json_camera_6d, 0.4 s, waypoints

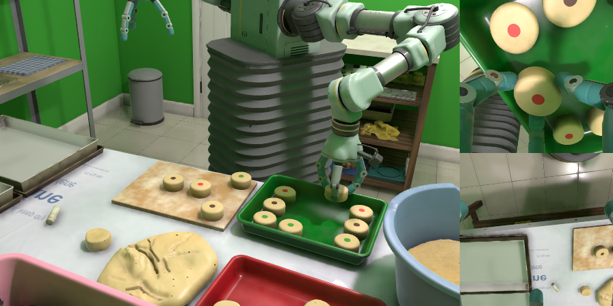R -254 -356 1400, -1 89 45, 51 39 -76, 142, tips 0 -82 147, 71 41 147, -71 41 147. L 252 86 1133, -1 89 45, -36 42 -84, 43, tips 0 30 146, 26 -14 146, -26 -15 146. Base. Camera 649, 2 -89 -45
{"right": {"position": [-0.254, -0.356, 1.400], "rotation": [0.858, -0.222, 0.463, 0.514, 0.393, -0.763], "gripper": 0.142, "thumb": [0.000, -0.082, 0.147], "index": [0.071, 0.041, 0.147], "middle": [-0.071, 0.041, 0.147]}, "left": {"position": [0.252, 0.086, 1.133], "rotation": [0.933, 0.172, -0.316, -0.360, 0.416, -0.835], "gripper": 0.043, "thumb": [0.000, 0.030, 0.146], "index": [0.026, -0.014, 0.146], "middle": [-0.026, -0.015, 0.146]}, "base": [0.000, 0.000, 0.000]}

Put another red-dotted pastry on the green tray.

{"right": {"position": [-0.254, -0.356, 1.400], "rotation": [0.858, -0.223, 0.463, 0.514, 0.392, -0.763], "gripper": 0.142, "thumb": [0.000, -0.082, 0.147], "index": [0.071, 0.041, 0.147], "middle": [-0.071, 0.041, 0.147]}, "left": {"position": [0.251, 0.122, 1.151], "rotation": [0.924, 0.186, -0.333, -0.381, 0.410, -0.829], "gripper": 0.029, "thumb": [0.000, 0.025, 0.145], "index": [0.018, -0.011, 0.143], "middle": [-0.019, -0.012, 0.143]}, "base": [0.000, 0.000, 0.000]}
